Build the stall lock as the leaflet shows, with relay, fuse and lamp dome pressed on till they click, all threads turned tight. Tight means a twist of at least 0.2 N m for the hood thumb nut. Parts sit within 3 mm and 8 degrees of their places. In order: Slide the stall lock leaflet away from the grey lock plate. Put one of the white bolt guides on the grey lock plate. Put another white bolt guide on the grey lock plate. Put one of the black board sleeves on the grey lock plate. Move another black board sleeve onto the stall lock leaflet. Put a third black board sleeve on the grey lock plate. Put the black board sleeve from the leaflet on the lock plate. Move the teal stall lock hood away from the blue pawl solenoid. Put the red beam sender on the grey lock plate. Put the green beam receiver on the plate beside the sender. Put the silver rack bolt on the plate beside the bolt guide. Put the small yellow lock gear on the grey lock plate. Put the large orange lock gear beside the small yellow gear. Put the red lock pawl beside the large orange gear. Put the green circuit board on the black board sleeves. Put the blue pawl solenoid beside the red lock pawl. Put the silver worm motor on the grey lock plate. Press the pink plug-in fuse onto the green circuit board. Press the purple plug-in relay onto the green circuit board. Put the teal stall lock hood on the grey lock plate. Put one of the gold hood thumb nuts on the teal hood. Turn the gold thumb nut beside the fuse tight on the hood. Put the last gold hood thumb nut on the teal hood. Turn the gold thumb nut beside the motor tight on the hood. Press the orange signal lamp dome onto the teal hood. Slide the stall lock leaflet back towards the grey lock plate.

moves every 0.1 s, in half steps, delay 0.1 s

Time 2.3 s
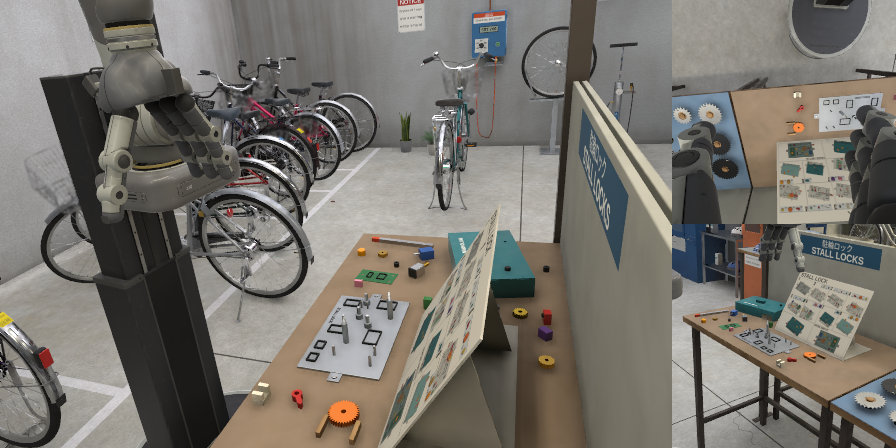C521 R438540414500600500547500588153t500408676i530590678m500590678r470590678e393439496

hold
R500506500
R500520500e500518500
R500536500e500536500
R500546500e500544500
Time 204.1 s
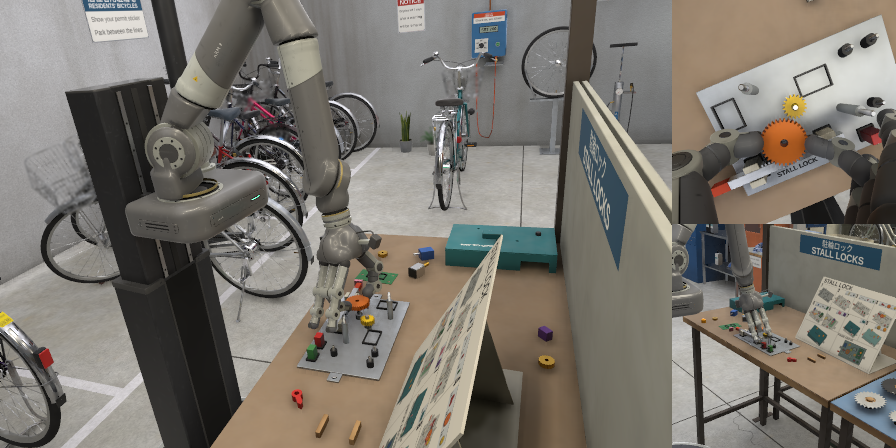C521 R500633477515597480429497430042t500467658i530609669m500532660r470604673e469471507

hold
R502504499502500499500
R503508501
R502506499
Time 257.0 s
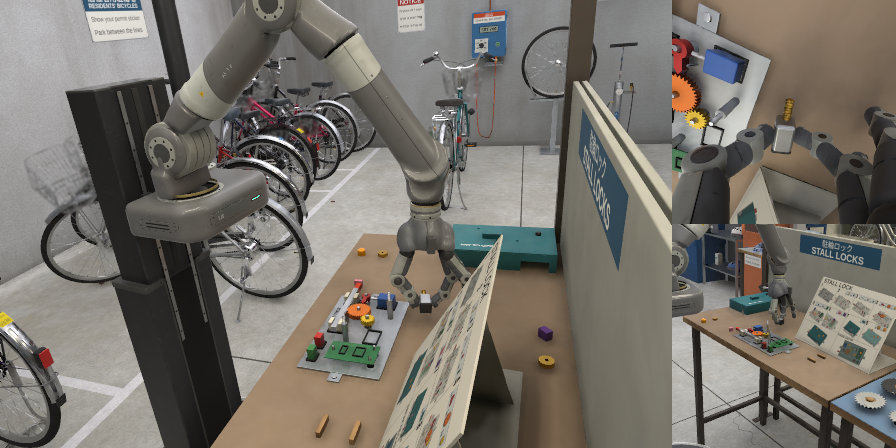C521 R533629467494600493600506505019t500478675i530598675m500519678r470595676e477482486

R395506463508524509500
R403510482504536507500
R429518501497540502500
R458518508493534500500
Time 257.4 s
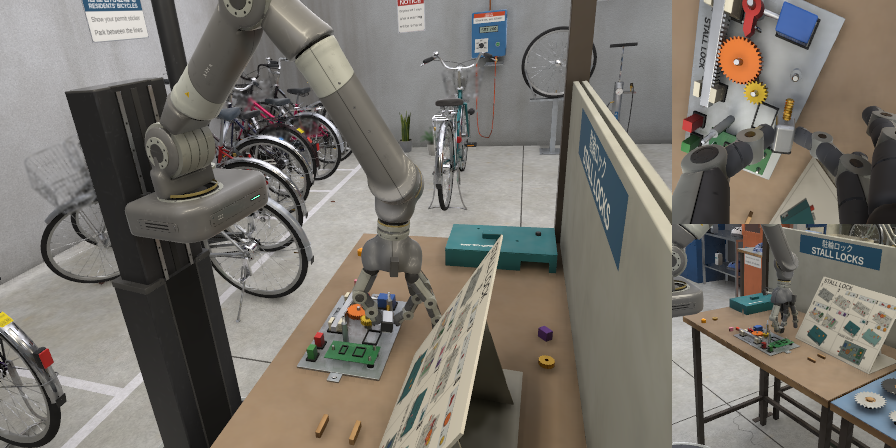C521 R511630457488599501599512493019t500478675i530596676m500519678r470595676e469479477

hold
R497502502498504501500
hold
hold
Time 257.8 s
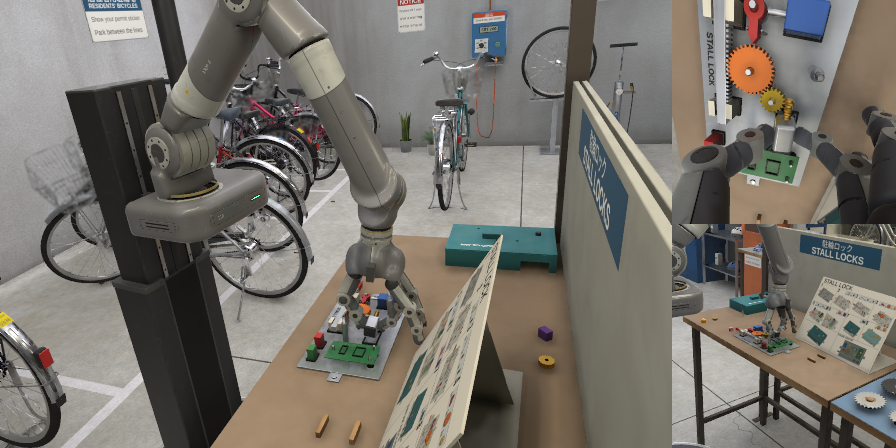C521 R506633458489599499597511478019t500478675i530596676m500519678r470595676e469478479

R500502500
R500504500
R502506499
R502504499
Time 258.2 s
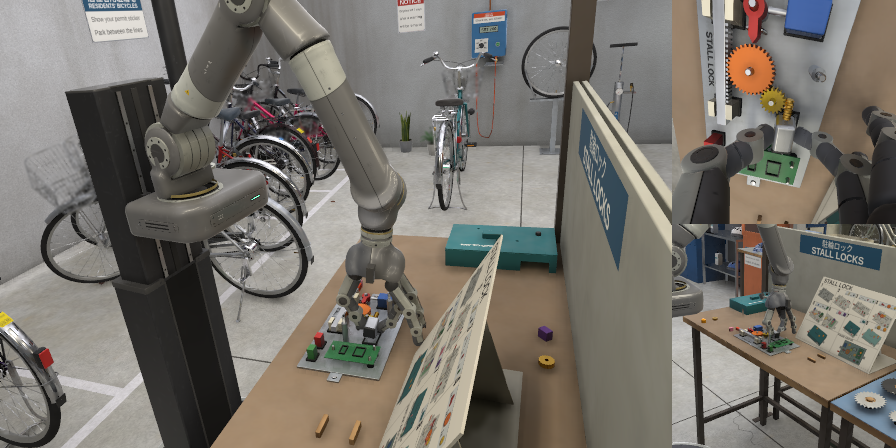C521 R506633458488599499597511478019t500478675i530596676m500519678r470595676e469479479

R501502497
R502502496
R501502497
R501502497498502497500
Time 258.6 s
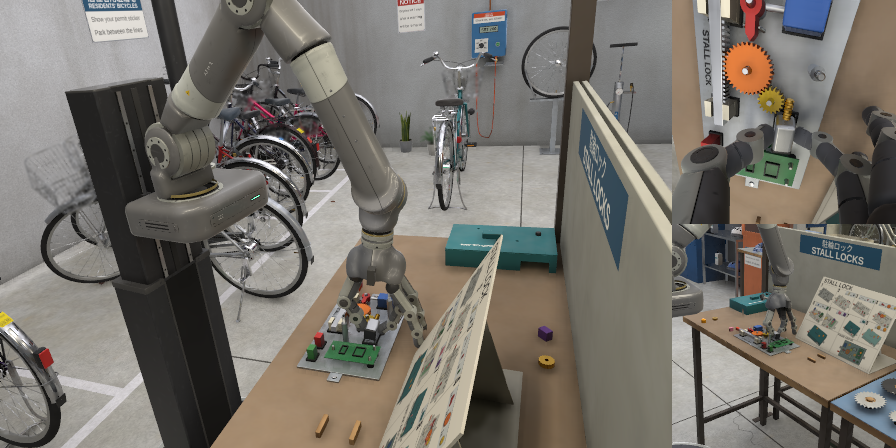C521 R506634458488599499597511478019t500478675i530596676m500519678r470595676e470480479

R498502501494502494500
R498502504490500492500
R496504505487500492500
R496504505488500493500
